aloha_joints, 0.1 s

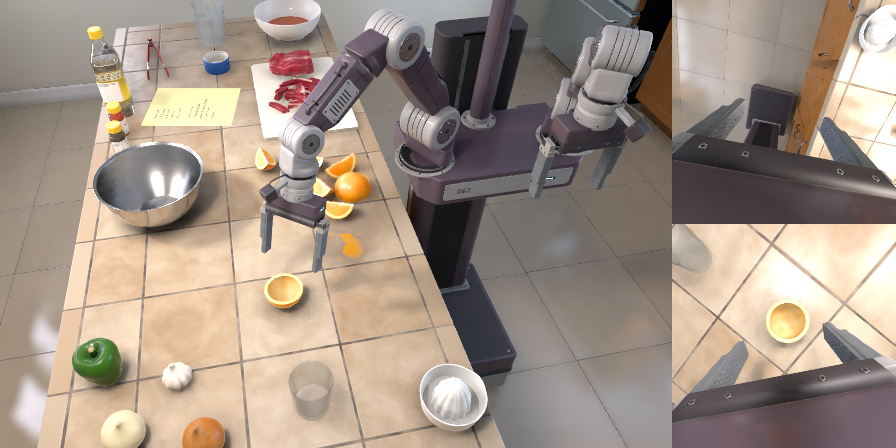R joints 61 23 102 10 40 -30, 301 -555 124, 23 -17 -96, -62 -79 -1, 110. L joints -35 38 28 0 114 35, 404 -54 318, 0 0 -100, 0 -100 0, 110. Torso joints 690. Camera 1035 -604 963, -69 13 -72, 20 98 0
[-0.608, 0.662, 0.490, 0.001, 1.989, 0.608, 1.00, 1.060, 0.406, 1.773, 0.181, 0.706, -0.517, 1.00, 0.690]

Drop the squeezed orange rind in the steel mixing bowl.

[-0.608, 0.661, 0.492, 0.000, 1.989, 0.608, 1.00, 1.054, 0.461, 1.788, 0.182, 0.607, -0.490, 1.00, 0.690]
